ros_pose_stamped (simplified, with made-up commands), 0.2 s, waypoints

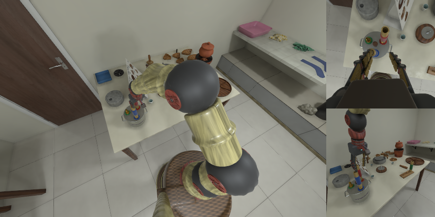R 562 327 1117, 32 18 -93, 52 -85 1, 58. Camera 45 189 1825, 53 -6 -85, -11 -99 0
pose: {position: {x: 0.5624, y: 0.3272, z: 1.1175}, orientation: {x: -0.945, y: -0.268, z: -0.182, w: 0.044}}
gripper: {position: 0.0580}

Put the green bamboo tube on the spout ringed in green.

pose: {position: {x: 0.5737, y: 0.2736, z: 1.1165}, orientation: {x: -0.956, y: -0.227, z: -0.183, w: 0.036}}
